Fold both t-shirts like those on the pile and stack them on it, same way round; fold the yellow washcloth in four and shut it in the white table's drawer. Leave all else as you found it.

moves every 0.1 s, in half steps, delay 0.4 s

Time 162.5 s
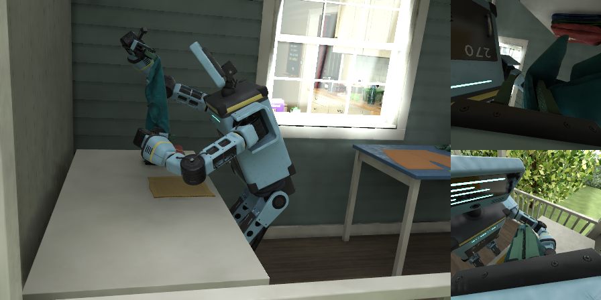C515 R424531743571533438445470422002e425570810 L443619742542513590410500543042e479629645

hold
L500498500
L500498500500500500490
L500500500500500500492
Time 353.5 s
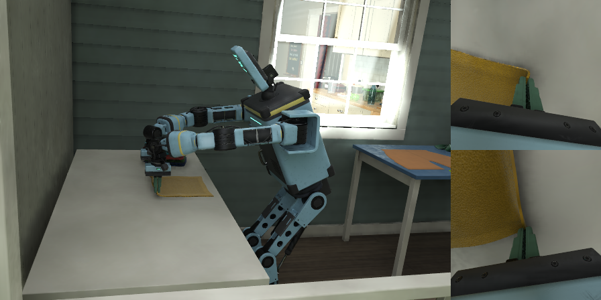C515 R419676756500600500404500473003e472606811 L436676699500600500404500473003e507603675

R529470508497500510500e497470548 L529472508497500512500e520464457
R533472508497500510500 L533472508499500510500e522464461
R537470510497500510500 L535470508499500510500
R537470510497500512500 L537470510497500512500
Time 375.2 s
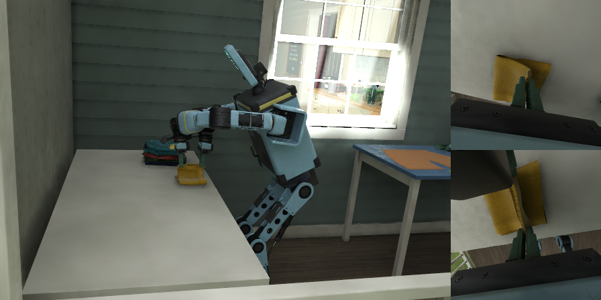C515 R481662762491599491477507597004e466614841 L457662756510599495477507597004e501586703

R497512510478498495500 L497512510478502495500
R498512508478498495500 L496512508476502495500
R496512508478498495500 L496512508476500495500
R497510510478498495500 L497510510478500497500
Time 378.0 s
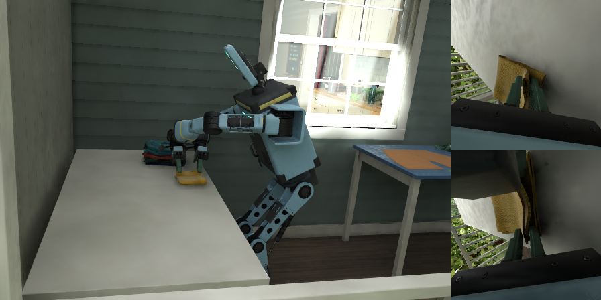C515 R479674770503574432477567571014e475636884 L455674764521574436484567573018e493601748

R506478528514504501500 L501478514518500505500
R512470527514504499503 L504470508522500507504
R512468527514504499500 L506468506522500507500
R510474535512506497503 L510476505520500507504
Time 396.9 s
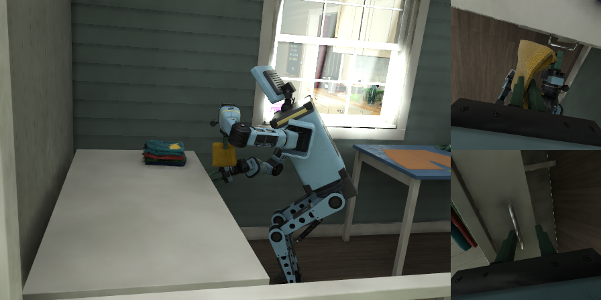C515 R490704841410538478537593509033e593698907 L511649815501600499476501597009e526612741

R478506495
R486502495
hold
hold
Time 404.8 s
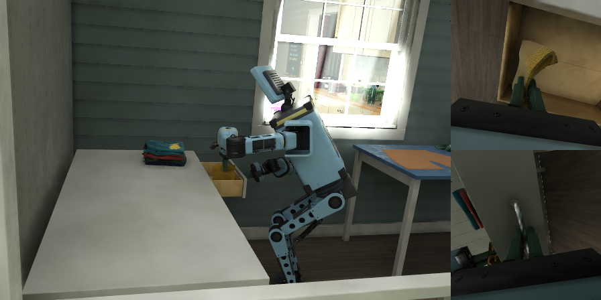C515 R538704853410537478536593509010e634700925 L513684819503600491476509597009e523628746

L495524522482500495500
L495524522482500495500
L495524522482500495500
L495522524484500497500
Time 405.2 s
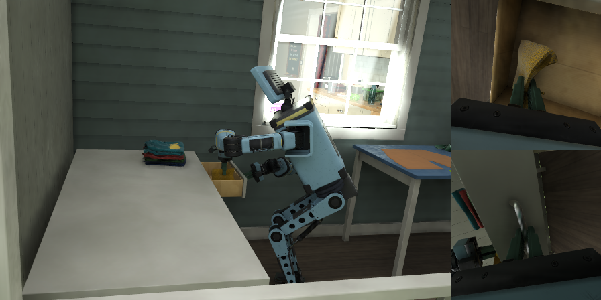C515 R539704853410537478536593509010e634700925 L512691822505598480476521595009e520630755

L496520528484500497500e493500560
L496520530484500495500e494490566
L494518530484500495500e498494566
L494518528486500497500e502504564
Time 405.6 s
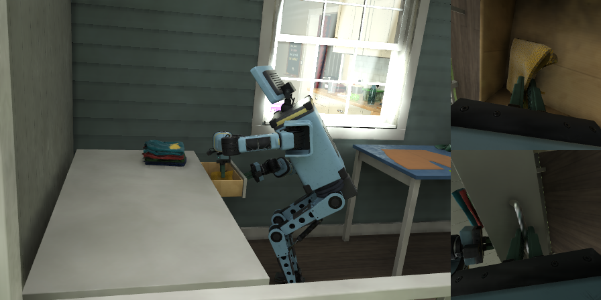C515 R539704853410537479536593509010e634700925 L511697827509594468477533592009e518632767

L494518528486500497500e504498564
L494514526486500497500e506494562
L493512524488500497500e507500558
L495510524488500497500
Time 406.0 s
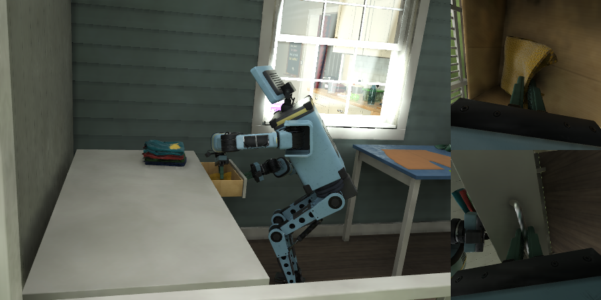C515 R539704853410537479536593509010e634700925 L510701834512590458478544587009e517632781

L495510522488500499500
L495510522488500499500
L497510520490502497500e515506549
L499506512494502498500e510500531
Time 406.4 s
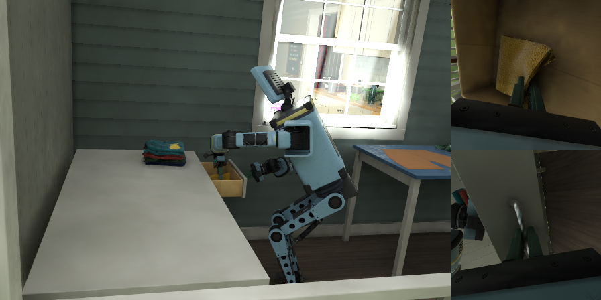C515 R539704853410537479536593509010e634700925 L508704839514585450479552583009e518632794

Le503498512
hold
hold
L500500504498500500510
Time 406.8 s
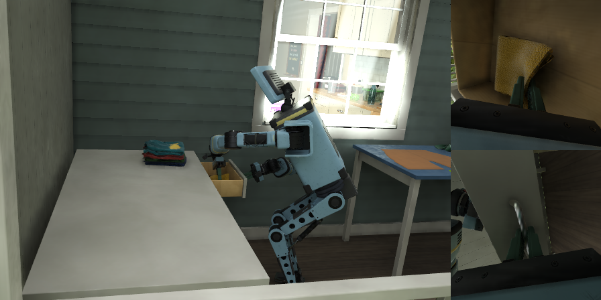C515 R539704853410538479536593509010e634700925 L507707844515581443481559579009e521635805

L500504506498500498518
L500506508496500498500
L498504508
L497500514502500502500
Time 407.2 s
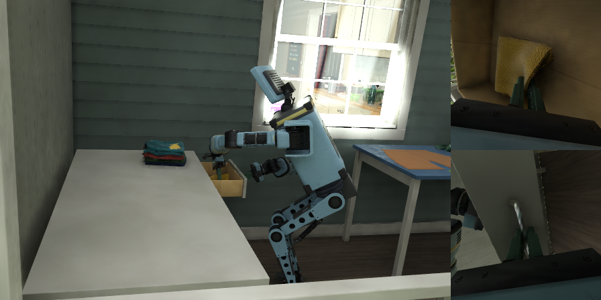C515 R539704853410537479536593509010e634700925 L507707844515581443481559579009e521634806

L495498520508500504500
L495498524510500503500
L495498524510500503503
L495498524510500501500
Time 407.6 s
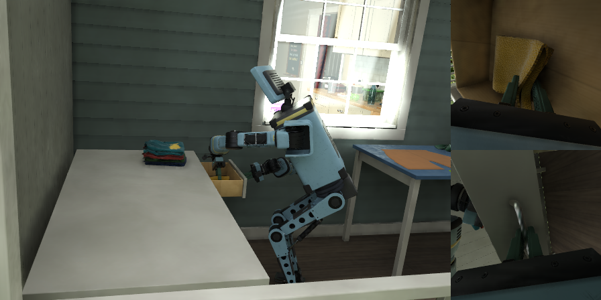C515 R539704853410537479536593509010e634700925 L507708846515580442481560578027e523636809

L495494524512500503500
L497482518516500505500
L499466510520500505500
L498458508522500507500
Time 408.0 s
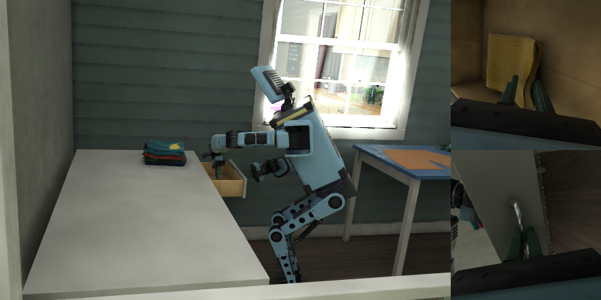C515 R539704853410537479536593509010e634700925 L506707851513584448480554582030e523635810

L500456506522500507500e481464451
L506456496520502505500e483464445
L511454481516502503500e484468439
L513454475514502501500e488470437
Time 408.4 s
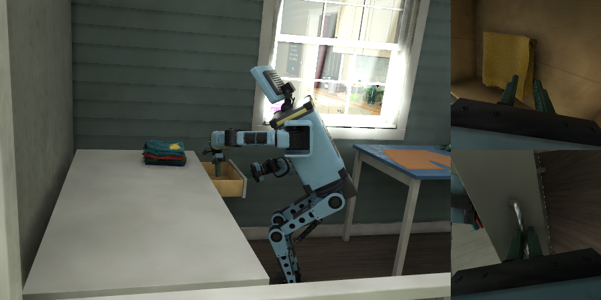C515 R539704853410537479536593509010e634700925 L505702854511591459479542588030e521632806

L510454473514504503500
L511454475514504503500
L512454473514504503500
L513452475514504501500
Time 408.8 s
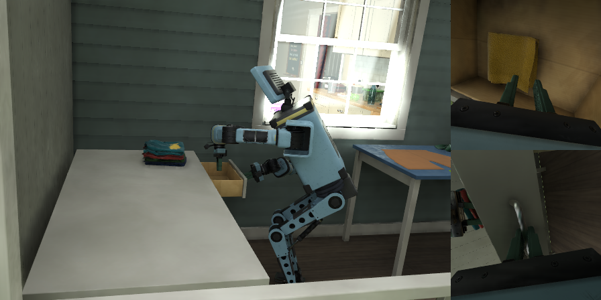C515 R539704853410537478536593509010e634700925 L506693852507596472478529593030e517625794

L513454475514504501500
L511454475514504503500
L511456475512502503500
L507474486
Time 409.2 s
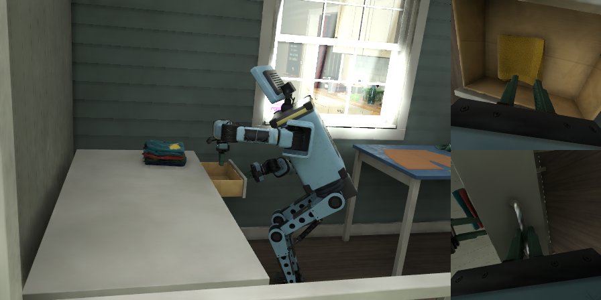C515 R539704853410537478536593509010e634700925 L509683846504598483481517597030e516619781

L504490496502500500500
hold
hold
R502502500 L505496490
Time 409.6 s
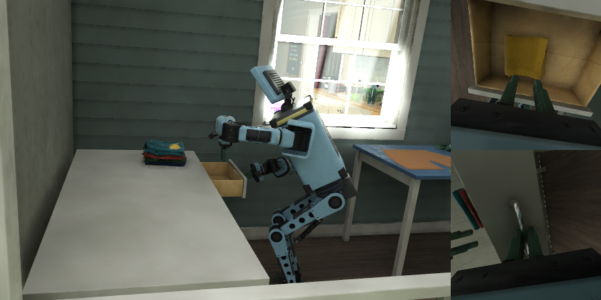C515 R539704853410537478536593509010e634700925 L511673841502600493483508598030e517615769

R496502498 L509492477500502500500e505488478
R484502495 L514488465502502502500
R473502492e473506492 L516488457502502502500
R461502488e463506488 L517484449502502502500
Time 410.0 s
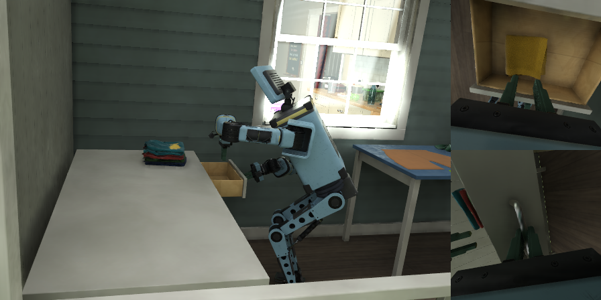C515 R539704853410537478536593509010e634700925 L511673841502600493483507598030e517615767

R453502489 L521482443500504502500
R449502487 L524480434500504502500
R447502487 L526478430502504502500
R443502485 L526476428502504502500
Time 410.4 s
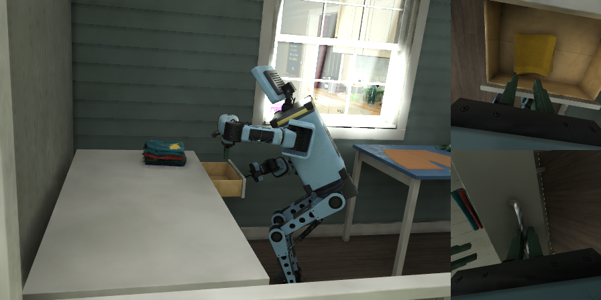C515 R536704852410538478537593510010e632700924 L514670833500600494484506599030e519612760

R441502485e451504481 L528476428500504502500
R439502483e447502481 L528478426500502502500
R437502484e449500479 L526478430502502504500
R435502484e450498475 L524478434502504502500
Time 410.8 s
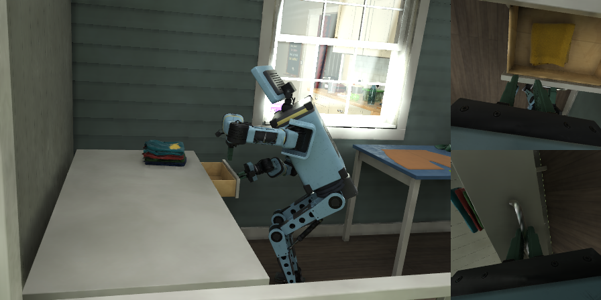C515 R527704850410538478537592510010e625701921 L520665819498600496487504599030e524611745

R437502484e450496475 L523480439500504502500
R437502484e451496477 L519484445500502502500
R437502484e452494475 L517486453
R437502484e454492475 L514490463500502500500
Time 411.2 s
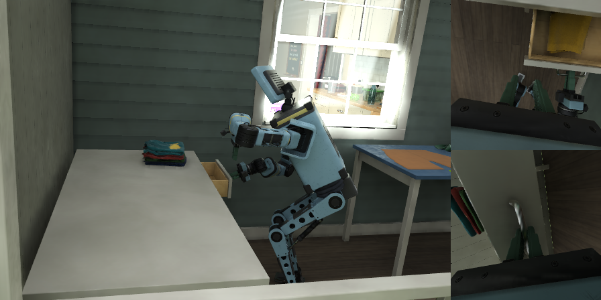C515 R516704847410538478537592510010e615702918 L526660803495600497489502599030e534610729

R439504485e457490476 L508492471
R443504485e459490476 L503496484
R447504487e461490478
R449504487e465490480
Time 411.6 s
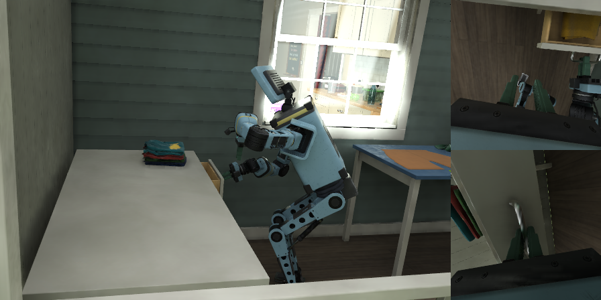C515 R505704844410538478537592510010e605701913 L530656792494600498491502600030e544610718

R453504489e467490480
R459504488e471490482
R463504490
R467504492
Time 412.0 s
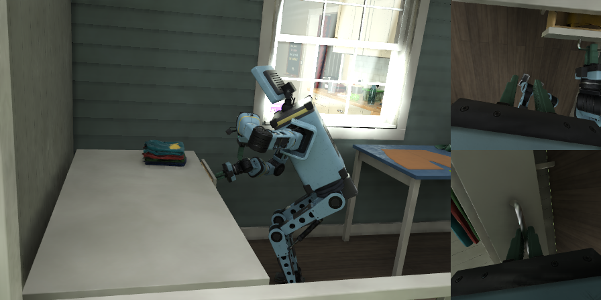C515 R495704842410538478537593510010e597699910 L531655789493600497491502600030e548610715

R472504494
R474504494
R474504494
R474504494
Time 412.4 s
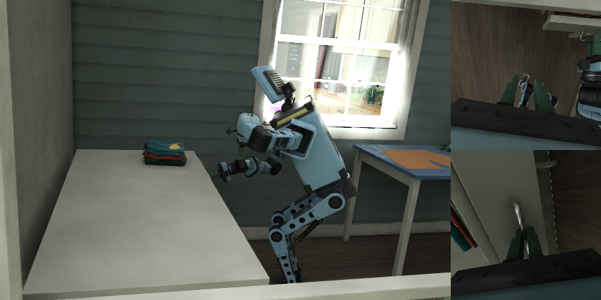C515 R488704840410538478537593510010e591697907 L531655789493600497491502600030e548610715

R474504494
R474504494
R474504494
R480504495
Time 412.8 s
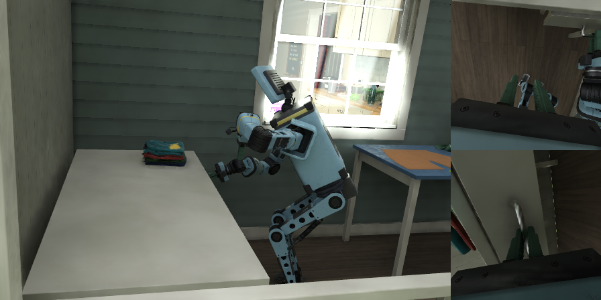C515 R484704839410538478537593510010e589696905 L531655789493600497491502600030e548610715

hold
hold
hold
hold
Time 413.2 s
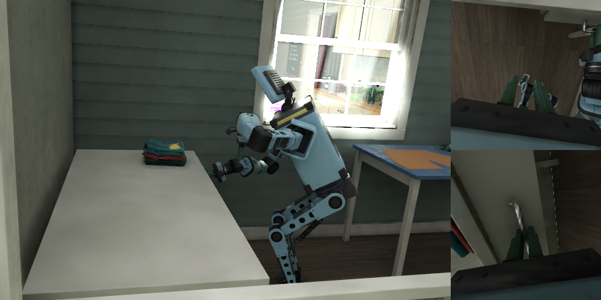C515 R481704839410538478537593510010e586695903 L531655789493600497491502600030e548610715

L496502498
L494502496
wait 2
L498502500
hold
R488504497498502500510
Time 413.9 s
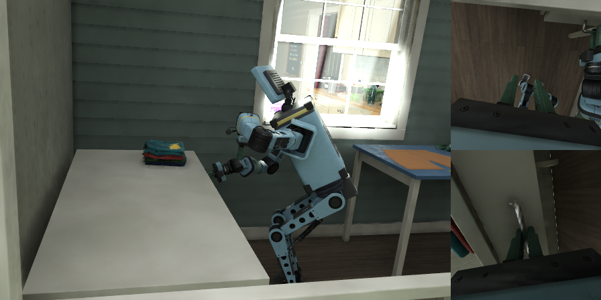C515 R481704839410538478537592510010e586695903 L531655789493600497491502600030e548610715

R492502498498502500507
R496502498498500500523
R506498500
R516496505500500500517e507504512 L500500500500500500508
R533492508e519508519 L500500500
R545488511e529512520 L500500500502500500516
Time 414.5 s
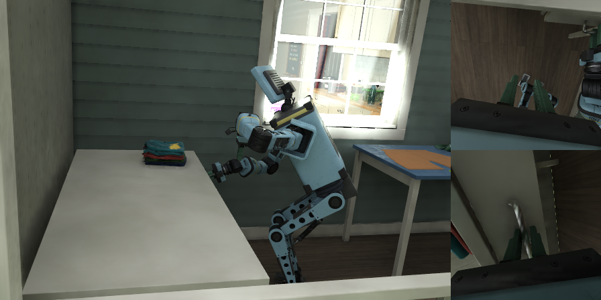C515 R480704838410538478537593509017e586694903 L530656789494600497491502600030e548610715

R551486511e535514520
R553488515500500500512e535514522 L500500500500500500508
R553486521e538514526
R556488525500500500511e542512530 L500500500500500500509
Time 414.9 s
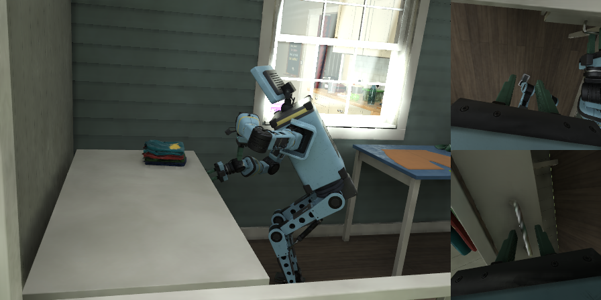C515 R485703839410538478537593509035e588695905 L530656789494600498491502600045e548610715

R556488527e542510532
R556488527500500500511e542508532 L500500500500500500508
R556488527e544506532
R556488527500502500511e544504530 L500500500500500500508
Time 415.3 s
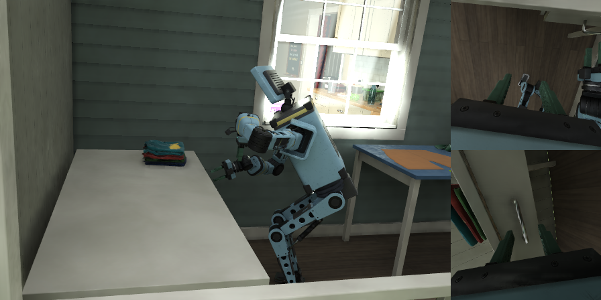C515 R497700843410538478537593509053e596698910 L530656789494600498491501600061e548610714

R558488527e544502530
R547490523500500500500
R525494513
hold
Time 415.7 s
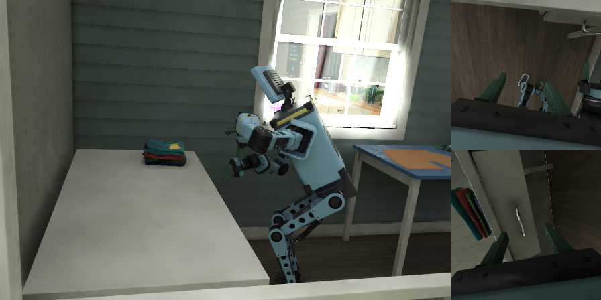C515 R509698849410538478537593509076e605700917 L530656789494600498491501600078e548610714

hold
hold
hold
hold
